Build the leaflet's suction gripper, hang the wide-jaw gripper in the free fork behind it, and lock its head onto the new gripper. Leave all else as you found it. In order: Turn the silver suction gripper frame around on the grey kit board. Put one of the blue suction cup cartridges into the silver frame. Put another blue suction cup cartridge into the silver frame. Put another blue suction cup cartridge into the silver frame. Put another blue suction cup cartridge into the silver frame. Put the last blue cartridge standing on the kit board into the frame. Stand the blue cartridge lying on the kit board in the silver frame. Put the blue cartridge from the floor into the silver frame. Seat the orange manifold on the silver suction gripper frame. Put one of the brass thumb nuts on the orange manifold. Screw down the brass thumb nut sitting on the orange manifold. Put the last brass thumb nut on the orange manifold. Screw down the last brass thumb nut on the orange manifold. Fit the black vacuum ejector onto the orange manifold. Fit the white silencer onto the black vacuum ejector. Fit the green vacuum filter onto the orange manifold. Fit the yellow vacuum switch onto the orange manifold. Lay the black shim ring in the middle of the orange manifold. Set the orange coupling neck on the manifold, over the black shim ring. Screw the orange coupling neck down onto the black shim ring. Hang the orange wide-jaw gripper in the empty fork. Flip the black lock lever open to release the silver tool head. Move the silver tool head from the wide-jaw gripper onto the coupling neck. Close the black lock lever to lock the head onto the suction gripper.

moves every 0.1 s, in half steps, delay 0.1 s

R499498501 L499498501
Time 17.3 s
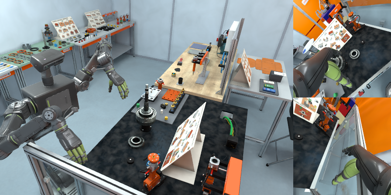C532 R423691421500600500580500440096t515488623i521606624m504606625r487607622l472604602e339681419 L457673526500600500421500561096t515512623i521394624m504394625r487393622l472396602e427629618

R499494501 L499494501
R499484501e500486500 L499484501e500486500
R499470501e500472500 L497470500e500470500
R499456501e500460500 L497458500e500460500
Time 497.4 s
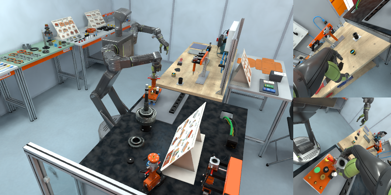C532 R520688624501600500508500600032t516522624i524569625m506570625r490543556l478542551e451644577 L551692766500600500416500554034t515487624i515420625m506457574r490460566l479461560e475648832

R497500500
hold
hold
hold
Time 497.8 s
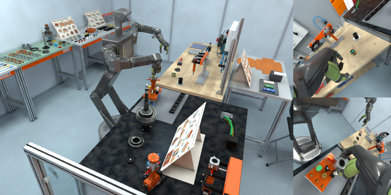C532 R520689624500600500506500600032t516522624i524569625m506570625r490543556l478542551e451645577 L551692767500600500416500554034t515487624i515420625m506457574r490460566l479461560e475648832

hold
hold
hold
R497498500
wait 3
R497502500499500501500
R500510500494500503500
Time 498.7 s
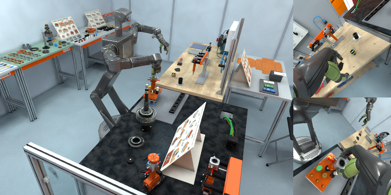C532 R520690623500600500507500600032t516522624i524569625m506570625r490543556l478542551e451645577 L551692767500600500416500554034t515487624i515420625m506457574r490460566l479461560e475648832

R500512500493500504500
R500510500494500503500
hold
hold
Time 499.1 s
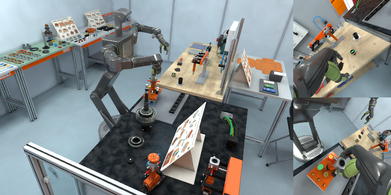C532 R520692623498600495506505600032t516522624i524569625m506570625r490543556l478542551e453645577 L551692767500600500416500554034t515487624i515420625m506457574r490460566l479461560e475648832

R497496500500500500500
hold
hold
R496502499
R496506499
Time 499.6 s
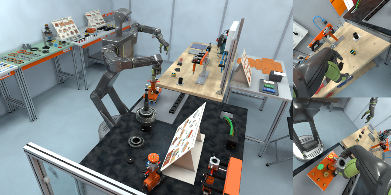C532 R520693623497600495506505600032t516522624i524569625m506570625r490543556l478542551e453645577 L551692767500600500416500554034t515487624i515420625m506457574r490460566l479461560e475648832

R496508499
R497508500
R497508500
R497506500
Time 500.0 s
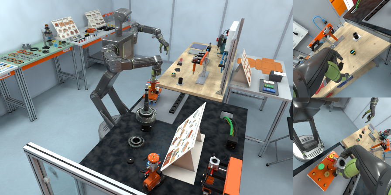C532 R520695623497600495506505600032t516522624i524569625m506570625r490543556l478542551e453646577 L551692767500600500416500554034t515487624i515420625m506457574r490460566l479461560e475648832

R497502500
hold
Rm499489497
hold
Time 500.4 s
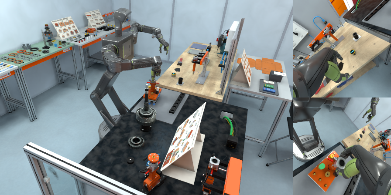C532 R520696623497600495506505600032t516522624i524569625m506570625r490543556l478542551e453647577 L551692766500600500416500554034t515487624i515420625m506457574r490460566l479461560e475648832

hold
R501500501497546497500
R501500501496590496500e431486481
R500500500497602494500e429474485
R500500500497594494500
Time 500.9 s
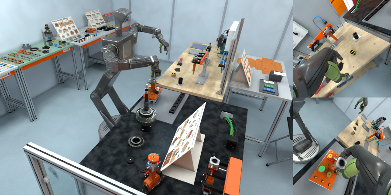C532 R520696623497600494537506593032t517522624i524569625m506569625r490543556l478542551e446645575 L551692766500600500416500554034t515487624i515420625m506457574r490460566l479461560e475648832

R503500500497588494500
R503500500497582494500e475480500
R503500500497580494500
R503500500497582497500
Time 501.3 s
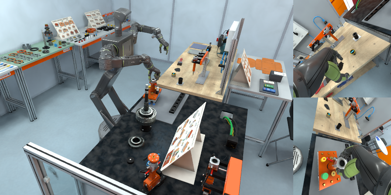C532 R520696623497600495586505550032t516522624i524568625m506569625r490543556l478542551e436641574 L550692767500600500416500554034t515487624i515420625m506457574r490460566l479461560e475648832

R504498499497584497500e530500505
R504498499496588496500e551522506
R504498499494598494500
R503498497494596494500
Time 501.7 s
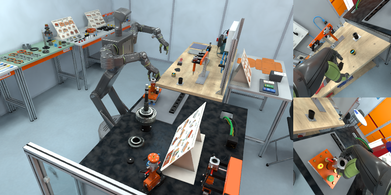C532 R520696623497600496600503491032t514522624i524568625m506569625r490543556l478542551e441641575 L550692767500600500416500554034t515487624i515420625m506457574r490460566l479461560e475647832

R503496497496562496500
R503496497
Rt506526492i498491497m501488495
hold
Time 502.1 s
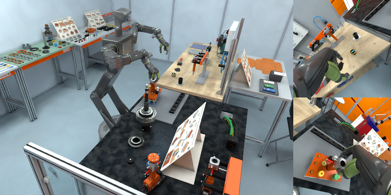C532 R520696624498600496585500448031t513522624i524568625m506570626r490543556l478542551e452641578 L551692767500600500416500554034t515487624i515420625m506457574r490460566l479461560e475647832

R501498496t504518496i498494499m500492497
Rt500505499i500498500m499498499
Rt499499500i500501500m499501500
Rt499497500i500503500m500504500
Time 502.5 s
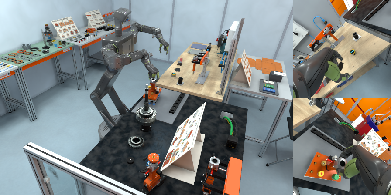C532 R520696624498600496585500448032t514521624i524568625m506570626r490543556l478542551e452641578 L550692767500600500416500554034t515487624i515420625m506457574r490460566l479461560e475647832

Rt499496500i500506500m500506500
Rt500484500i500517501m500517500r500499502l500500503
Rt501472499i500527501m500526500r500498506l500499504
Rt502475499i500528499m500524500r500498504l501497506
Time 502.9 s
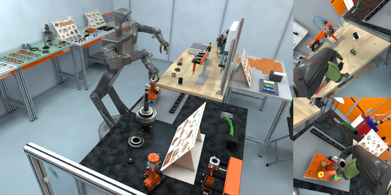C532 R521696623498600495585499448048t513514624i524576626m506578626r490543556l478542552e452641578 L551692767500600500416500554034t515487624i515420625m506457574r490460566l479461560e475647832

Rt502487499i500518498m500519499r500498506l501498503
Rt501495499r500499505l500500502
Ri500503499r500499505l500500502
Rr500500502
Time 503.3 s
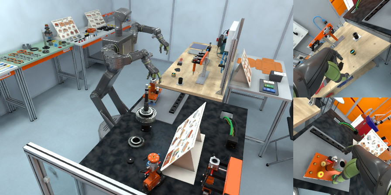C532 R520696623498600495585499448096t515490624i524604625m506604626r490540562l478540557e452641578 L551692767500600500416500554034t515487624i515420625m506457574r490460566l479461560e475647832

Rr500500501
R503506506504500499500l501500501
R511514514509500497500
R525520517507498496500l501499501
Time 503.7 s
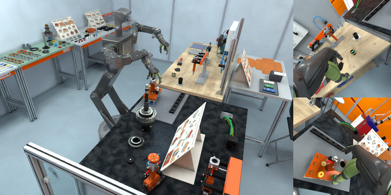C532 R521697624498600496585500448096t515488623i524606624m506606625r490540566l478540559e453641578 L551692767500600500416500554034t515487624i515420625m506457574r490460566l479461560e475647832

R538524516l500499501
R548518509500498500500
R555508502500496500500
R558500488501496499500
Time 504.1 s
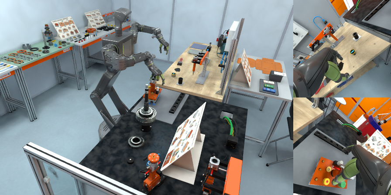C532 R529702627499600499586501449096t515488623i524606624m506607625r490540566l479539560e459644580 L551692767500600500416500554034t515487624i515420625m506457574r490460566l479461560e475647832

R557498472501496499500
R547498457500494497500e501500501
R532498444499494499500e483496491
R509498435500496500500
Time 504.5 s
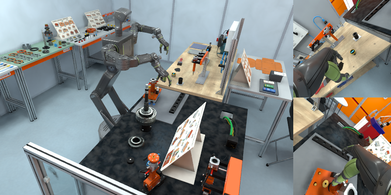C532 R540702624499600500588501452096t515486622i524606624m506607625r490540566l478539560e463645582 L551692767500600500416500554034t515487624i515420625m506457574r490460566l479461560e475647832

R488498433501496499500t499503501
R467498443500494497500
R448500455t498503501
R437498475500494500500
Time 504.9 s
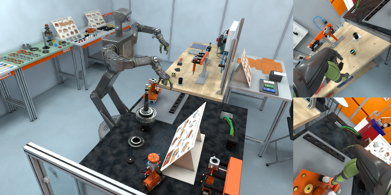C532 R540702609499600500590500455096t517488623i524606624m506607625r490540566l478539560e454646577 L551692767500600500416500554034t515487624i515420625m506457574r490460566l479461560e475648832

R431498498t497500500
R435498522500494500500t497499499e458498491
R443498542500494500500t497497499e477496497
R461498557501494501500e506496503
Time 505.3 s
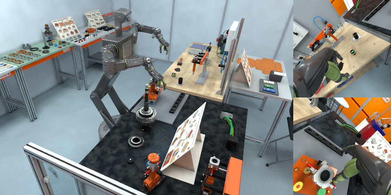C532 R528702607500600500591500458096t516491624i524606624m506607625r490540566l478539560e441646574 L551692767500600500416500554034t515487624i515420625m506457574r490460566l479461560e475648832

R481500566501496501500t500495499e534496509
R506498569500496500500t501496499e555490513
R527500565500494500500t502496499
R546500550t503498499
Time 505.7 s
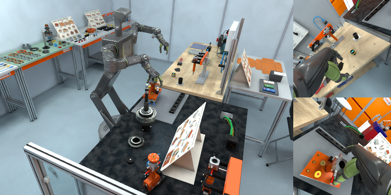C532 R523702621500600500592500462096t512488623i524606624m506607625r490540566l478539560e446645575 L551692766500600500416500554034t515487624i515420625m506457574r490460566l479461560e475648832

R560498533500496500500t504499500
R566498511500494500500t504502501
R564500488500494500500
R553500465501496499500t502504501
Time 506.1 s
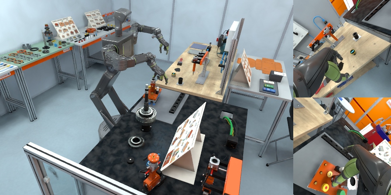C532 R535702629499600499594501466096t515484622i524606624m506607625r490540566l478539560e460645580 L551692767500600500416500554034t515487624i515420625m506457574r490460566l479461560e475648832

R540500447501496499500t501504502e494500497
R519498437500496497500t500505502
R499498434499496499500t500505502
R475500440500494500500t498504501
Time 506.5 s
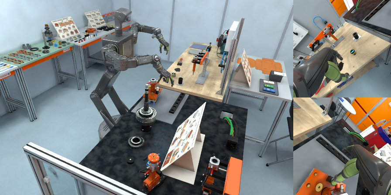C532 R544702619499600500595501469096t518486623i524606624m506607625r490540566l478539560e459645580 L551692767500600500416500554034t515487624i515420625m506457574r490460566l479461560e475648832

R457498447501494499500t497503501
R441498465501494499500t495501500
R431498486500494500500
R432498510t496498499e451496489
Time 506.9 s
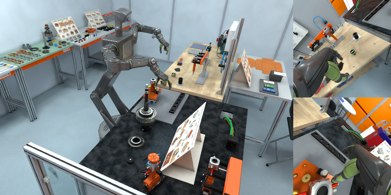C532 R536702609499600500596501473096t517491624i524606624m506607625r490540566l478539560e447647575 L551692767500600500416500554034t515487624i515420625m506457574r490460566l479461560e475648832

R439498532500496500500t496496499
R453498552500494500500t498495498
R471500565500494500500t499495498
R493500571500494500500t501496499
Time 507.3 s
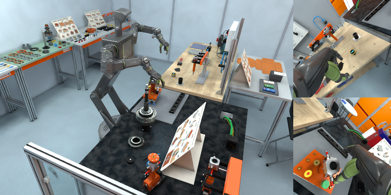C532 R524702614500600500597500476096t512490623i524606624m506607625r490540566l478539560e439647574 L551692766500600500416500554034t515487624i515420625m506457574r490460566l479461560e475648832

R516498568t503497499
R537498558501496501500t504498500
R553500543501494501500t504499500e573492526
R562500521500494500500t504501501e560494525
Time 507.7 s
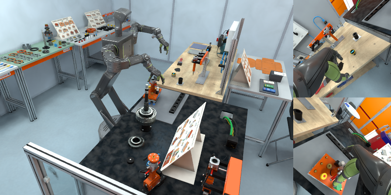C532 R525702627500600500598500479096t512486622i524606624m506607625r490540566l478539560e451646576 L551692767500600500416500554034t515487624i515420625m506457574r490460566l479461560e475648832

R568500498t502502501e544496519
R560502475500496500500t502504501e521498510
R547498457500494500500
R528496442500494497500t500505501
